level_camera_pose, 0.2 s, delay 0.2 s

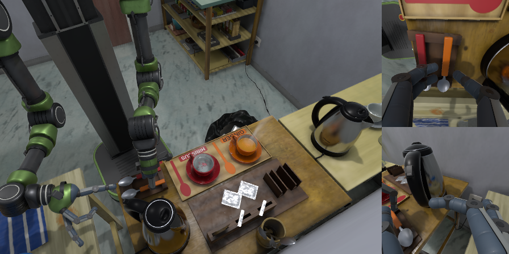R -306 705 199, 84 34 -41, -44 0 -90, 115, tips 0 -101 129, 12 -15 123, -12 76 146. L -177 785 354, -16 98 -6, 37 0 -93, 27, tips 0 23 146, 12 -21 147, -12 -21 146. Base. Camera 865, -2 80 61, 100 3 0
R424676300584534459456500410115t500500500i500500500m500500500 L456696338484598494537500407027t500500500i500500500m500500500 B500500500

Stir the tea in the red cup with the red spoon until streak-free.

R424676300584534459456500410112t500507506i500509509m500496501 L456698339484598494537500407027t500501500i500501500
